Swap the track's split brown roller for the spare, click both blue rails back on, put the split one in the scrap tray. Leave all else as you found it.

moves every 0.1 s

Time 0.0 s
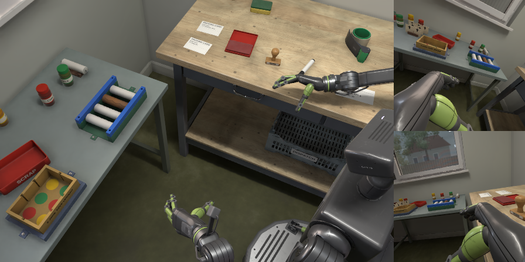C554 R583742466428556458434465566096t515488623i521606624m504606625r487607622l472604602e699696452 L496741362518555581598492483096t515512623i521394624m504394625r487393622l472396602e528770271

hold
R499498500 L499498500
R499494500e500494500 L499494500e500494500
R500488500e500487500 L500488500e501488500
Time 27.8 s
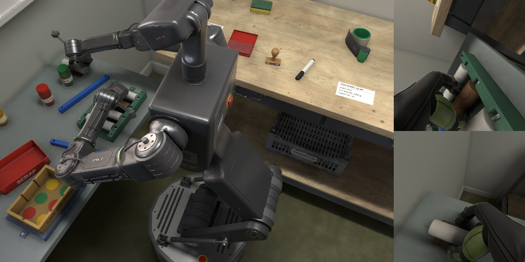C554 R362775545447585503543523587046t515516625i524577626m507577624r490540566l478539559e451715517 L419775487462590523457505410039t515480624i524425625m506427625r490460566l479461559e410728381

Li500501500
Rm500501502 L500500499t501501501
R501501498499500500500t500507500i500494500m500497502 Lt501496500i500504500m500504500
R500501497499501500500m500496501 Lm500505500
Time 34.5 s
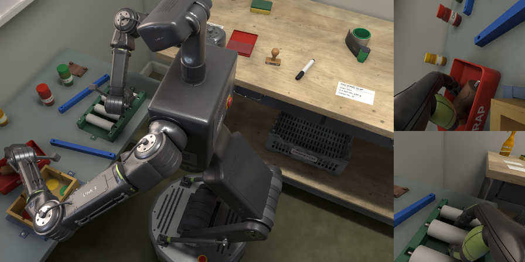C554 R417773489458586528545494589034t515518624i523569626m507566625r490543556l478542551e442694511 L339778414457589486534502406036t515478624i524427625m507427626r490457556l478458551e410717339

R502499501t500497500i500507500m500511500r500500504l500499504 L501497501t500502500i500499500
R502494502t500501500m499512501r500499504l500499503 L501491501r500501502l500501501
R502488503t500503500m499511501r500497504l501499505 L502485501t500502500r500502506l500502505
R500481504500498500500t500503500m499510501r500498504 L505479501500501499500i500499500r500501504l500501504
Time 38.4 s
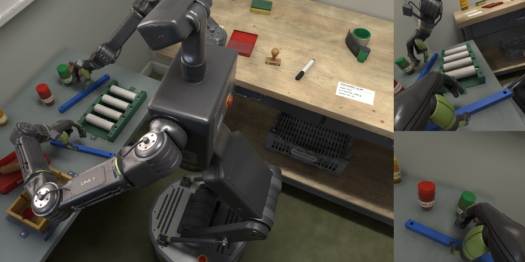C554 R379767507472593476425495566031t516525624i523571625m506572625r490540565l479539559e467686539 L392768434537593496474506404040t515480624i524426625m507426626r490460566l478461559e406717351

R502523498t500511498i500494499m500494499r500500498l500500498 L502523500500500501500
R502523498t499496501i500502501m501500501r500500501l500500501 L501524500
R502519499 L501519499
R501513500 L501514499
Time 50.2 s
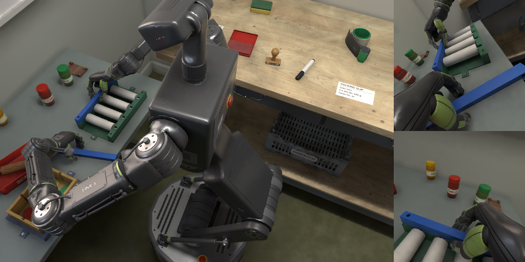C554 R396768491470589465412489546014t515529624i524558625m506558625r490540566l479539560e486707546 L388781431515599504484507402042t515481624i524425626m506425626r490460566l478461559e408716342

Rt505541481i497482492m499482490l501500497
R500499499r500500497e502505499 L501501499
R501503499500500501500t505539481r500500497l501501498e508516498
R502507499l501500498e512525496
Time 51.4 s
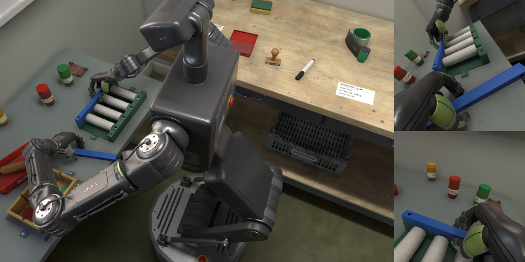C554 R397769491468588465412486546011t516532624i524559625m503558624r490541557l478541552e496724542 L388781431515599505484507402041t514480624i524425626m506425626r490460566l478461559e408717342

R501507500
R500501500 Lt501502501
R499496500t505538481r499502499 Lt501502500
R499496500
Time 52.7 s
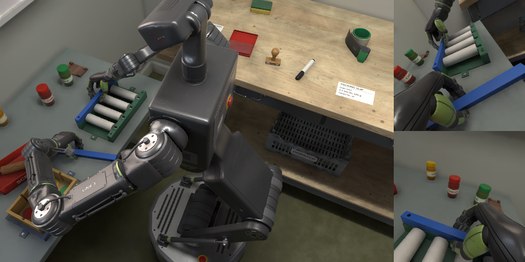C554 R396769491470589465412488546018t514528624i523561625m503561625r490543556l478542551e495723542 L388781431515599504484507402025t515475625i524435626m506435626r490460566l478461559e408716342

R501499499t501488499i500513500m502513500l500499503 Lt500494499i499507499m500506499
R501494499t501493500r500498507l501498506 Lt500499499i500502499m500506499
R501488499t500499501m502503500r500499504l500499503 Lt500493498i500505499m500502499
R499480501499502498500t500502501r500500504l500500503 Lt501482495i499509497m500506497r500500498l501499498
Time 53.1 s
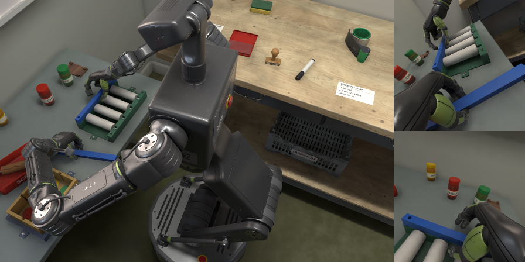C554 R396766491470589465412489547041t515518624i523574625m505574625r490541563l478539557e494722543 L388781431515599505484507402020t515474625i524439626m506439625r490460566l478461559e408716342

R497474502498504496500m501501500r500500502l500500502 Lt502473491i498513495m500510495r500500497
R495474503497508493500r500500502 Lt503472490i497514495m499511495l501499497
R494475504496510491500r500500502l501500501 Lm499511495r500500497
R494477504496511489500i500500501l501500501 L501495500r500500497l500500498
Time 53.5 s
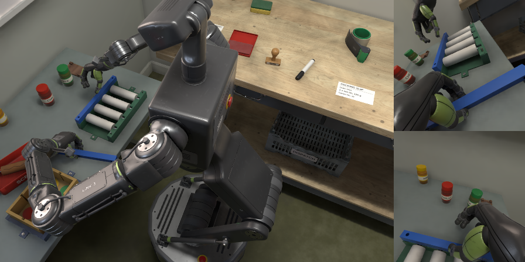C554 R394755493475590464418501558040t515519624i523574625m506575625r490541565l478540559e489718543 L388781431516599504484507402018t515472624i524439626m506439625r490460562l479460556e408717342

R494478505496511489500r500499501 L500490500r500500497l500500498
R495482504496509492500 L499483501
R497488502498506495500 L497480502r500500497l500499498
R499493501 L493478506
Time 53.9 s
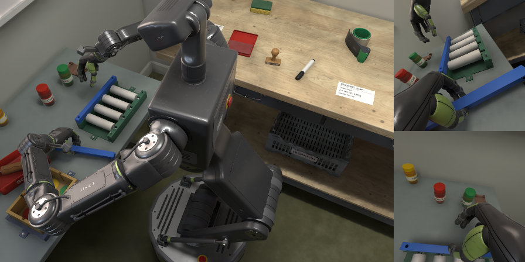C554 R392748494481591462427513567040t515519624i523574626m506575625r490540566l479539559e482714542 L386774432515599505484507402018t515472624i524439626m506439625r490460559l479460553e408714341

L490480508e492489510
R501499500 L491484508r500499498l500499498
L494490505
R501499499499500500500 L498495502
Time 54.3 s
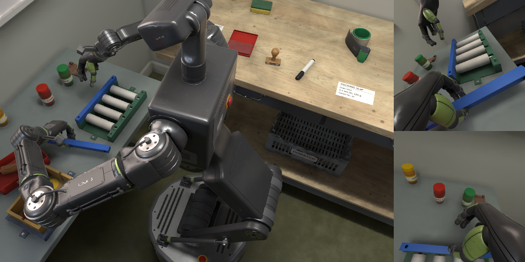C554 R392748494481591462427513567040t515519624i523574626m506575625r490540566l479539559e481714542 L383769435515599504484507402018t515472624i524439626m506439625r491459557l478458551e405711345

R501499499 L500497500t504474491r499499499
hold
hold
R499497498499502499500 L500495503503499500500r500498499
R497494495496505497500 L499491506506497500500
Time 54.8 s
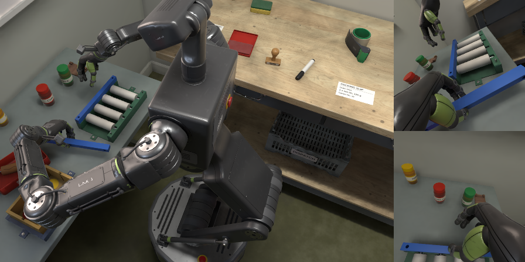C554 R392748494481590461428514567040t515519624i523574626m506575625r490540566l479539559e481714542 L383768435515599506484509402018t515472624i524439626m506439625r490458556l478458551e405711344

R494491491493508495500 L499485510510495500500
R492489489491510493500 L498480514514493500500
R492489488491511492500 L498480516516493501500
R493490488491512492500 L498482516516493501500
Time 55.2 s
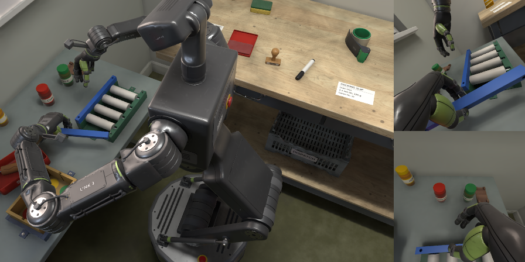C554 R389744490483587453438527573040t515519624i523574626m506575625r490540566l479539559e473713538 L381761441514596523492525403018t515472624i524439626m506439625r490457556l478458551e407714341

R494491487490512493500 L498485515516492501500
R494492486490511493500 L498488514516492500500
R495494485490511492500 L499490514516492500500
R496495485490511492500 L499492514516492501500
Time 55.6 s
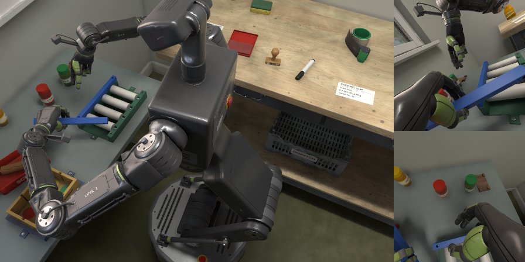C554 R386741483484580442458548577040t515519624i523574626m506575625r490540566l479539559e465713533 L380755450508586550504550413018t515472624i524439626m506439625r490457556l478458551e411720340

R497496484491511493500 L499494514516493501500
R497497484491511493500 L499495514516493501500
R498498487492509494500 L499495515516492501500
R499499491495506496500 L499495514515492500500
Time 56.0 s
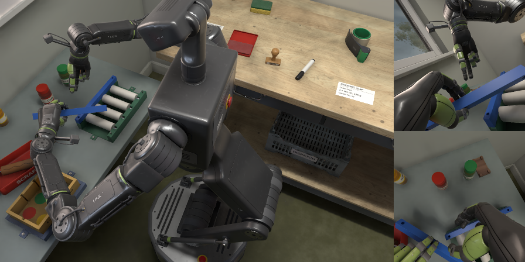C554 R384739476482573434476562575040t515519624i523574626m506575625r490540566l479539559e460714528 L379752457500571570512570429018t515472624i524439626m506439625r490457556l478458551e418733342

R501499495498503498500 L500496511512494500500e516525512
R501499499 L500497508509495501500e512518511
L500498504505497501500
L501499501
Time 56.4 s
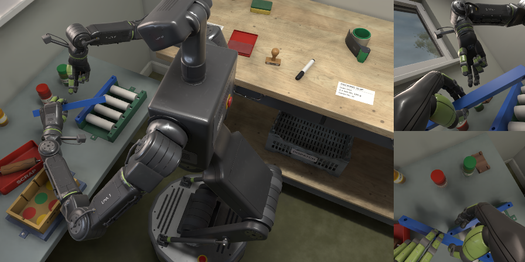C554 R384739475482572433479564574040t515519624i523574626m506575625r490540566l479539559e459714527 L378750461494561579517579441018t515472624i524439626m506439625r490457556l478458551e423741346

hold
hold
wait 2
R502498500 L502498501
hold
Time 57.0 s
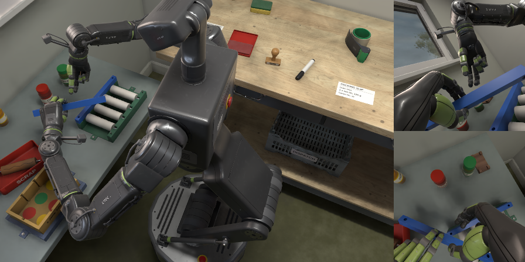C554 R384739475482572433479563574040t515519624i523574626m506575625r490540566l479539559e460714527 L378750461494561579517579441018t515472624i524439626m506439625r490457556l478458551e424741346

hold
hold
R500502497499500501500t500505500i500495500m500495500
R499506494
R498512488499500500500t500503500i500497500m500499500
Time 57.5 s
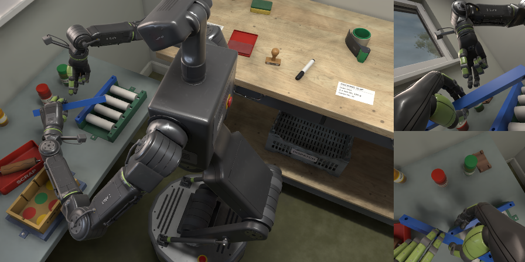C554 R384741474481571433479564574033t515523624i523571626m506571625r490540566l479539559e460715526 L378750462494561579517579441018t515472624i524439626m506439625r490457556l478458551e423741346

R497516484499500500500t501511498i500494499m500496499r500501498l500500499
R497515485t499500500i500500499m500499500r500501500l500500501
R498511488t499498500r500500501l500500501
R499508490
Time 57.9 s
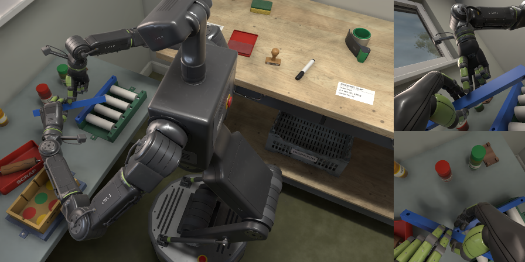C554 R382747468481571432479565573028t515526624i523569625m506569625r490541566l478539560e458718523 L378750461494561579517579441018t515472624i524439626m506439625r490457556l478458551e423741346

R500506493
R500503497
hold
hold
hold
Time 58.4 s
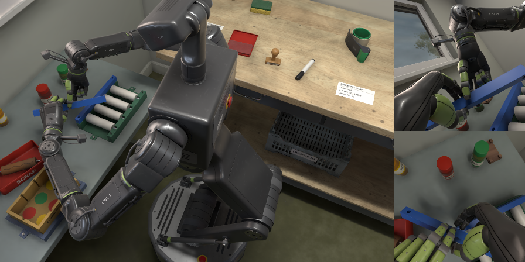C554 R381749466481571432479565573031t515524624i523570625m506570625r490540566l478539560e457719522 L378750461494561579517579441018t515472624i524439626m506439625r490457556l478458551e423741346

R501499499t500504500i500497500m500496500
R502500499
R502500499t500504500m500495500
Rt500504500i500497500m500495500
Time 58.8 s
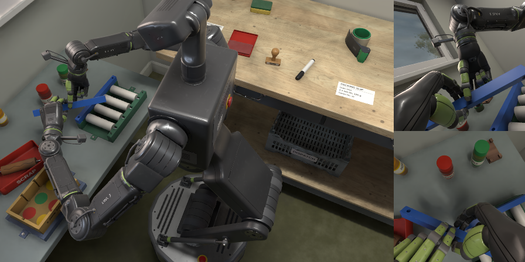C554 R381750465481571432479565573023t515528624i523567625m506565625r490540566l478539560e457719521 L378750461494561579517579441018t515472624i524439626m506439625r490457556l478458551e423741346

Rm500496500
Rt500503500i500497500m500495500
Rt500503500i500497500m500495500
Rt500499500i500497500m500495500
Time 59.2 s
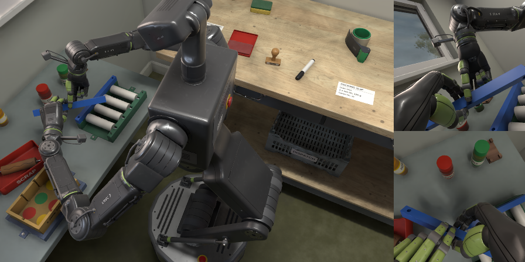C554 R381750465481571432479565573016t515530624i523563625m506560626r490540566l478539560e457719521 L378750461494561579517579441018t515472624i524439626m506439625r490457556l478458551e423741346

Ri500497501m500501500
Ri500497501
Ri500496500 Lt503480494i498511496m500508496
Ri500494500 Lt501493499i499504499m500503499
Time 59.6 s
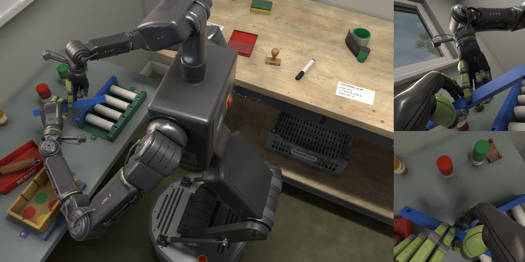C554 R381750465481571432479565573017t515529624i524560626m506561626r490540566l478539560e457719521 L378750461494561579517579441019t515472624i524439626m506439625r490457556l478458551e423741346

Rt500505499i500497499m500497499 Lt500501500i500499500m500499500
Rt501514496i499493497m500493497r500500497l501500498 Lt500503500i500497500m500497500
Rt502523492i498488495m500489495 Lt500504499i500495500m500495500
Rt503524491i497487494m499489494r500500497l501500497 Lt500514499i500482499m500483500r500502504l500501501
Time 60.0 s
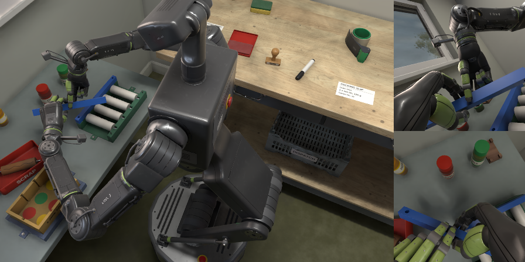C554 R381750465481571432479565573013t515531624i524559625m506559625r490540564l479539558e457719521 L378750461494561579517579441025t515475624i524436626m506436625r490457556l478458551e423741346

Ri497487495m499488495r500500497 Lt500510500i500485500m500486500l501502505
Rr500500497l501500497 Lt500506500i500491500m500491500r500502507l500501504
R501499500m500489495r500500497 Lr500500504l500501503
Rr500500497l500500498 Lt500499500r500500503l500500502
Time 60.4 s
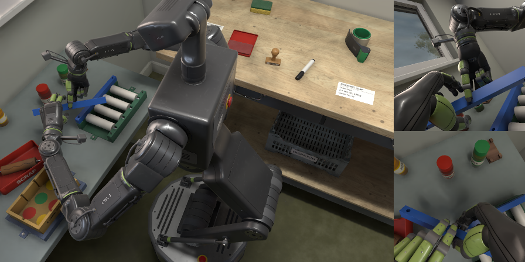C554 R381750465481571432479565573012t515532623i523559625m506559625r490540560l479539555e457719521 L378750461494561579517579441048t515485624i524422626m506422625r490459563l478460556e423741346

Rr500501497l500500498 Lr500500502
Lr500500502l500500502
Rr500501498l500501498 Lr500500502
Ll500500502
L501498499r500501501l501500501
Rr500501499l500501499 L501495495r500501501l501500501
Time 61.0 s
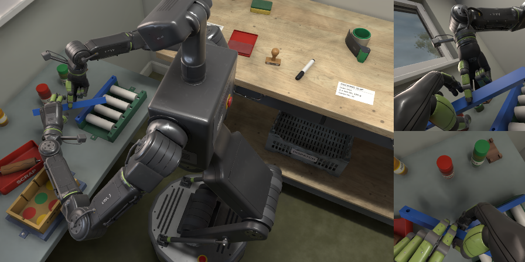C554 R381750465481571432479565573012t515532623i523559625m507559625r490541557l479540552e457719521 L378750461494561579517579441048t515484624i524422626m506422625r490459565l478460559e423741346

L502491489
L502487484
Rm499488494r499501499l500501499 L501485481
L494483476497500499500
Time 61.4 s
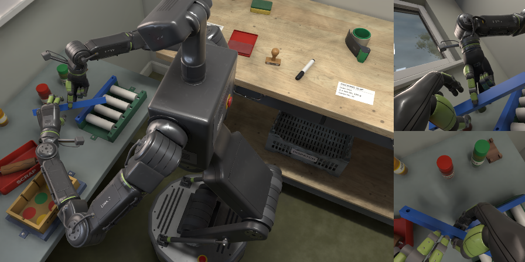C554 R381750465481571432479565573012t515532623i523559625m507559625r490542556l478542551e457719521 L378746455494561579517579441048t515484624i524422626m506422625r490460566l479460559e424738339

L485483471493500499500
L474484468489501499500e483463481
L468487467486501499500e481460486
L466488468486500499500
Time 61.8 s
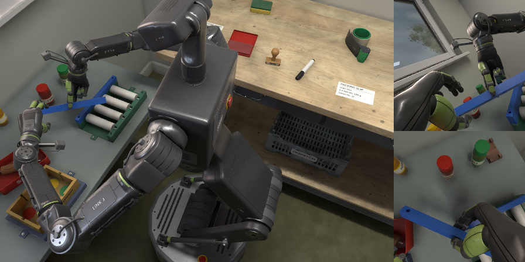C554 R381750465481571432479565573012t515532623i523559625m507559625r490542556l478542551e457720521 L367740441496572569518568429048t515484624i524422626m506422625r490460566l479460559e417723331

L471489472487500499500
L480491480491500500500
L488495488494500500500
L495497495
